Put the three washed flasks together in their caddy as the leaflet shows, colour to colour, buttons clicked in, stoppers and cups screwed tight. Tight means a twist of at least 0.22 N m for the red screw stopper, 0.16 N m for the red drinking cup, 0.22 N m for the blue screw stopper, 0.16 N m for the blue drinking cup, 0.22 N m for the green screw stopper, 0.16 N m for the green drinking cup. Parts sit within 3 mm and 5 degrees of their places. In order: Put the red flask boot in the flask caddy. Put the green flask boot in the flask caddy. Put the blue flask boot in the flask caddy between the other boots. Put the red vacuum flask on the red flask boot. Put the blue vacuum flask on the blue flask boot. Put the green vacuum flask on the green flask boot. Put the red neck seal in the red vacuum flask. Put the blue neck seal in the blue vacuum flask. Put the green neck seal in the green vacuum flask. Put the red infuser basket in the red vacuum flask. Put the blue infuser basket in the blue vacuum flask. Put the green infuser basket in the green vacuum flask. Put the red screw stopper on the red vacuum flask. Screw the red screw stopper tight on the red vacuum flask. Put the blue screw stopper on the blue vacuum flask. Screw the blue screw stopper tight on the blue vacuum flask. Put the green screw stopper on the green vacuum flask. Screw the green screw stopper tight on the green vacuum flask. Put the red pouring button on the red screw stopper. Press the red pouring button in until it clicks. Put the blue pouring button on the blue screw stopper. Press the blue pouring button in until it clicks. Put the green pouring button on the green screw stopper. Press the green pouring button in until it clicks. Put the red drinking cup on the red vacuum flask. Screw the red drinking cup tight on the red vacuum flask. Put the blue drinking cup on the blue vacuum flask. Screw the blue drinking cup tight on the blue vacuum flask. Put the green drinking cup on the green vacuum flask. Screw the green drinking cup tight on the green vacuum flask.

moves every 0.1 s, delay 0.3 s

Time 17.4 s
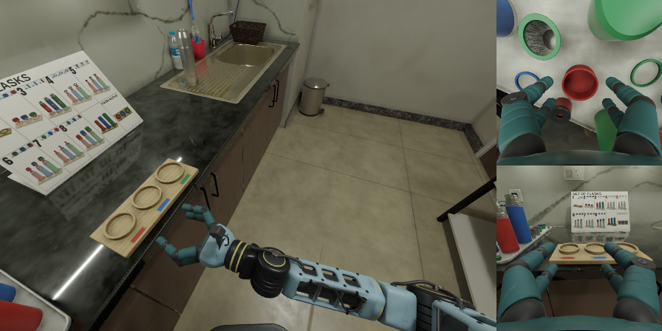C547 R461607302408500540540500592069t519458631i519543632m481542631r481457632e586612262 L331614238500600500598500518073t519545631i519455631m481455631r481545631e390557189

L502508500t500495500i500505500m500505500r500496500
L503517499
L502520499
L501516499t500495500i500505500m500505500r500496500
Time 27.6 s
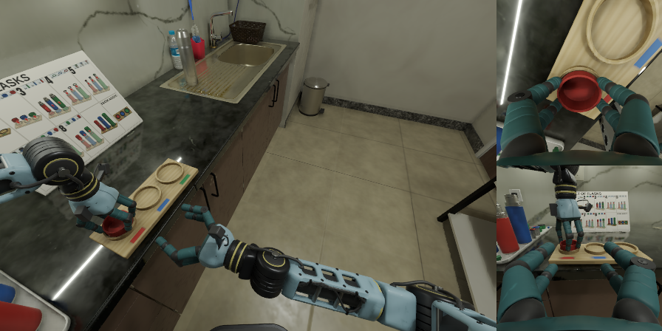C547 R461607301408500540540500592069t519458631i519543632m481542631r481457632e586612261 L417618311500600500599500511047t518532631i519468631m481468631r481533631e376548249

Lt500495500i501508499m501508499r501493499
Lt500501500i500499500m500499500r500501500
L501499499t500502500i500497500m500497500r500502500
Lt500504500i500496500m500496500r500504500
Lt500512500i500489500m500488500r500511500
Lt500521500i500480500m500480500r500520500
Lt500516500i500484500m500484500r500515500
Lt500508500i500490500r500509500
Li500497500m500497500r500502500
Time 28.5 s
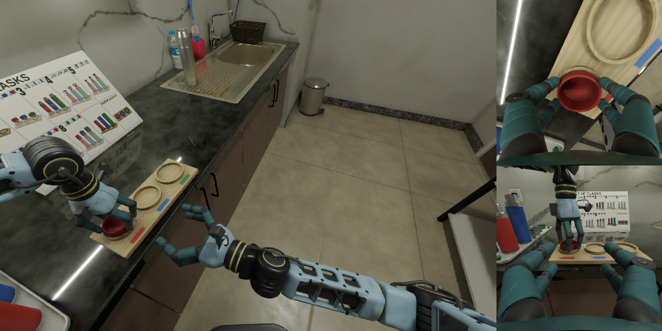C547 R461607301408500540540500592069t519458631i519543632m481542631r481457632e586612261 L417618311500600500599500511062t519540631i519461631m481461631r481540631e376548249

hold
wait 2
L501493499
L501485499e498504497
L498478498
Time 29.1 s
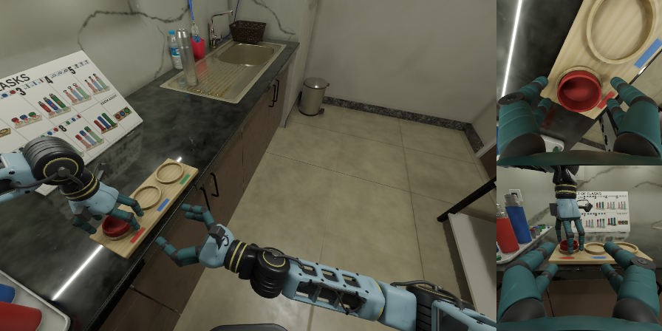C547 R461607301408500540540500592069t519458631i519543632m481542631r481457632e586612261 L417618311500600500599500511087t519552631i519448631m481448631r481552631e376548249

L492476497
L479479493
L463484489
L447489484
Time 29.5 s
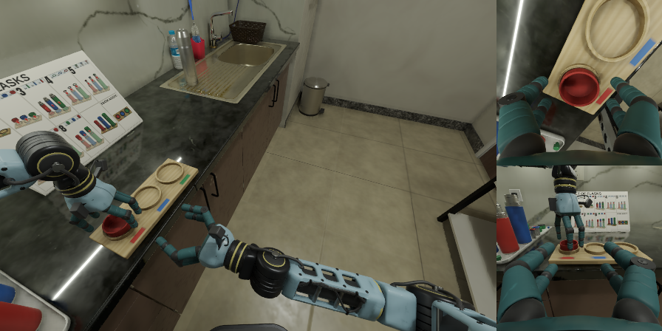C547 R461607301408500540540500592069t519458631i519543632m481542631r481457632e586612261 L417612311500600500599500511087t519552631i519448631m481448631r481552631e375549246

L436491481
L430493479500501501500
L428494478e504521467
L428495478
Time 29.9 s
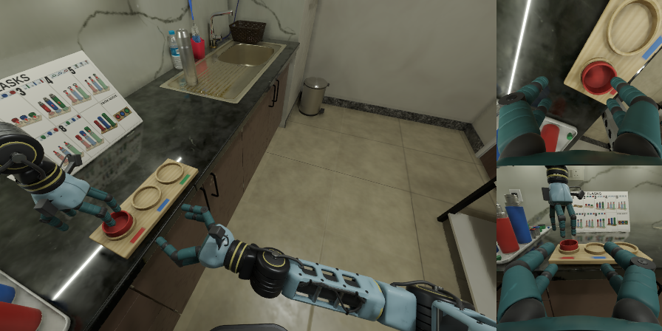C547 R461607301408500540540500592069t519458631i519543632m481542631r481457632e586612261 L399607306501600500599499511087t519552631i519448631m481448631r481552631e374555233

L428495478499501501500
L428496478
L428496477
L428496478500501502500e500502499
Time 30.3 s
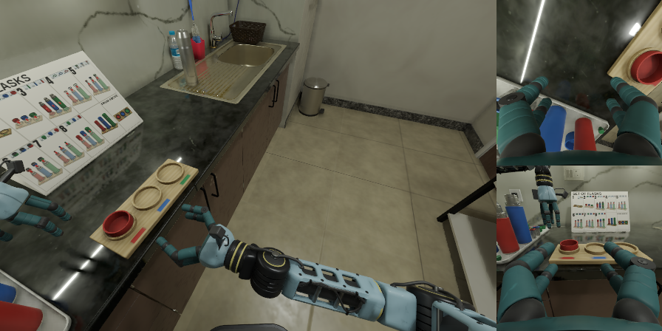C547 R461608302408500540540500592069t519458631i519543632m481542631r481457632e586612261 L373605299501600501600499510087t519552631i519448631m481448631r481552631e375562223

L427496478e499500504
L427498478e498496509
L428502477500501502500e496490515
L436511478e497490516
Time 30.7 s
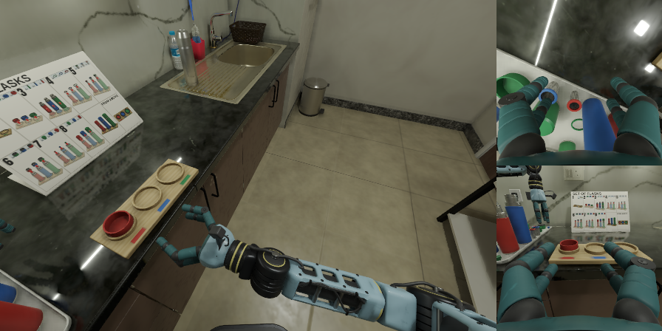C547 R461608302408500540540500592069t519458631i519543632m481542631r481457632e586612261 L350604292502600500600498509087t519552631i519448631m481448631r481552631e376562221

L447521479
L463525484
L478524490
L490517496
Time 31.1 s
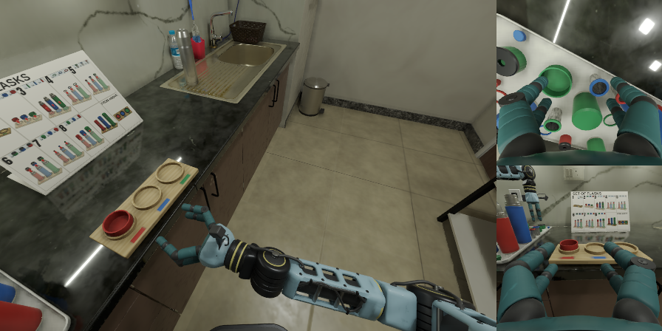C547 R461607302408500540540500592069t519458631i519543632m481542631r481457632e586612261 L324607283502600501600498508087t519552631i519448631m481448631r481552631e375559227

L497509498
hold
hold
hold
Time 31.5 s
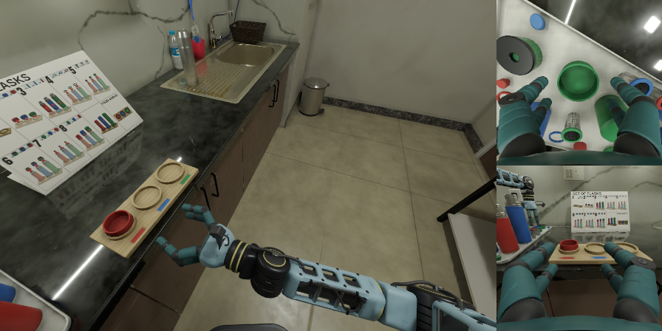C547 R461607302408500540540500592069t519458631i519543632m481542631r481457632e586612261 L318614281501600500600499508087t519552631i519448631m481448631r481552631e374558229

L501508499t500495500i500505500m500505500r500495500
L501516499499500501500
L501519499t500495500i500505500
L501515499t500495500i500505500m500505500r500495500
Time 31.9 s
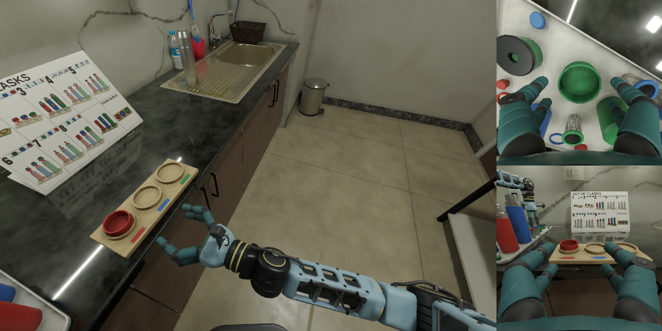C547 R461607302408500540540500592069t519458631i519543632m481542631r481457632e586612261 L318615281500600500600500508086t519551631i519449631m481449631r481551631e374558229

L501508498t500495500i500505500m500505500r500495500
Lt500495500i500505500m500505500
Lt500495500i500505500m500505500r500495500
L501499499t500495500i500505500m500505500r500495500
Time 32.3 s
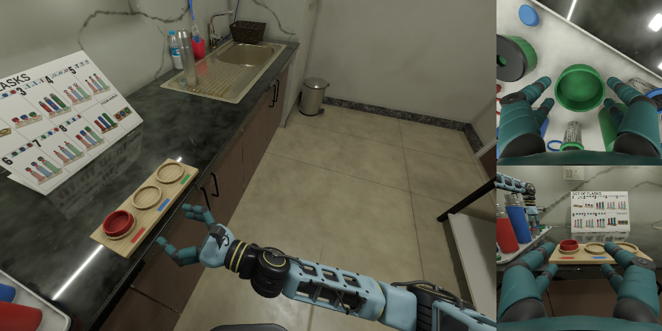C547 R461607302408500540540500592069t519458631i519543632m481542631r481457632e586612261 L318621280499600499600501508075t519545631i519454631m481454631r481546631e374558229

Lt500495500i500505500m500505500r500495500
Lt500499500i500505500m500505500r500495500
Lt500501500i500499500m500500499r500495500
Lt500497500i500505500m500505500
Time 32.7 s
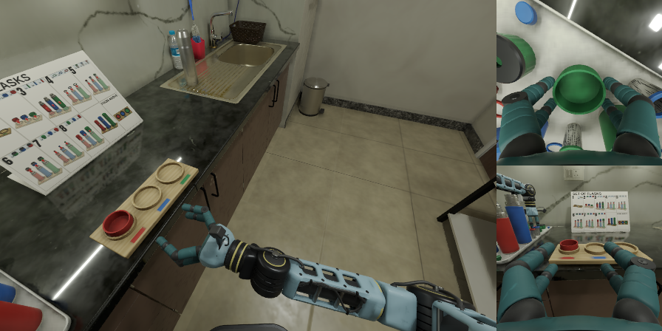C547 R461607302408500540540500592069t519458631i519543632m481542631r481457632e586612261 L317621280499600499600501508064t519540631i519459631m481460631r481540631e374558229

L501494499t500491499i500511499m500511499r500489499
L501489499t500487499i500519498m500519498r500482498
L502484499
L502482499t500489499i500518498
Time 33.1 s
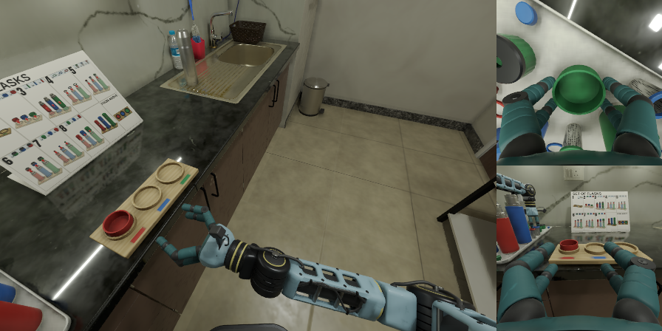C547 R461607302408500540540500592069t519458631i519543632m481542631r481457632e586612261 L317621280499600499600501508063t519539631i519460631m481460631r481539631e374558229

L502486499i500518498
L501492500
hold
hold
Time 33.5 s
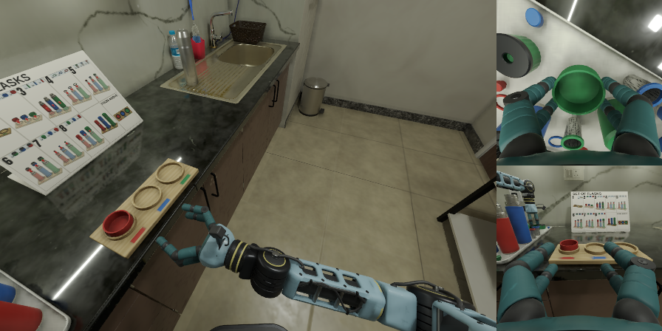C547 R461607302408500540540500592069t519458631i519543632m481542631r481457632e586612261 L318616280499600500600501508061t519538631i519460631m481461631r481538631e374558229

hold
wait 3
Le499494500
hold
Le499490501
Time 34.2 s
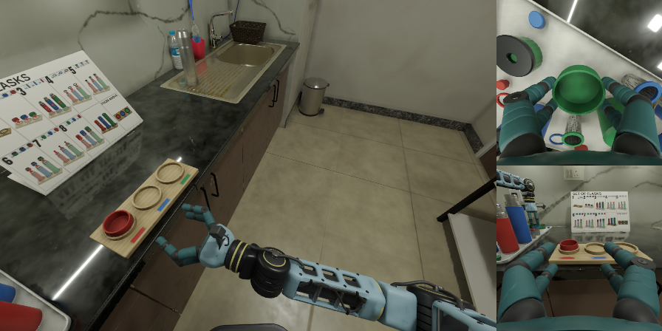C547 R461607302408500540540500592069t519458631i519543632m481542631r481457632e586612261 L317615281499600499600501508061t519538631i519460631m481461631r481538631e374557229

Re500499503
Re500499505 Le500490502
hold
hold
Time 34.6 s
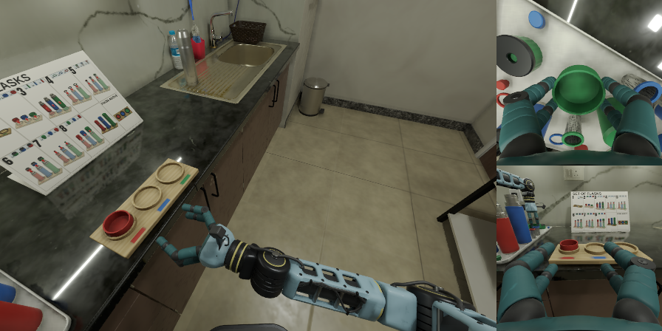C547 R461608302408500540540500592069t519458631i519543632m481542631r481457632e586612261 L318616281499600499600501508061t519538631i519460631m481461631r481538631e374555229

hold
hold
hold
L503490504
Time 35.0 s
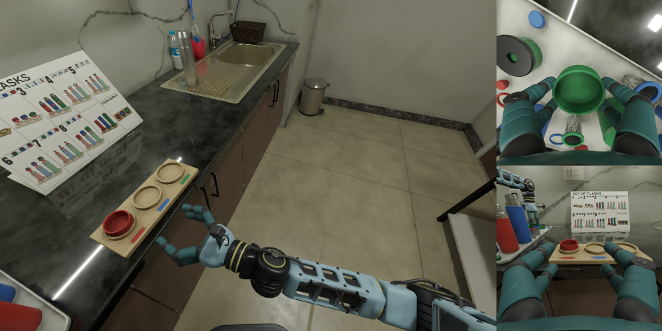C547 R461607302408500540540500592069t519458631i519543632m481542631r481457632e586612262 L317615281499600499600501508061t519538631i519460631m481461631r481538631e374553229

L507482511
L516475527
L527475541
L540480550
L552487551
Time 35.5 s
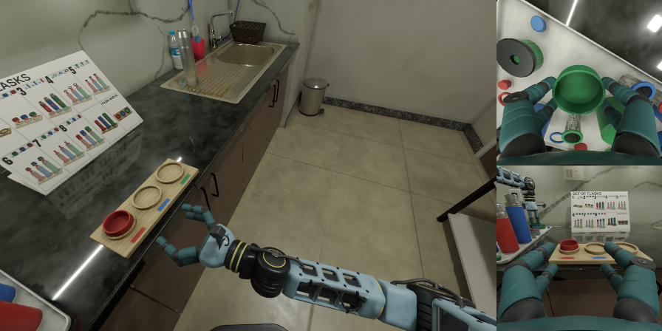C547 R461607302408500540540500592069t519458631i519543632m481542631r481457632e587612262 L319612283499600499600501508061t519538631i519460631m481461631r481538631e374553231

L562494547
L568499541501500499500
L571500539
L571501538
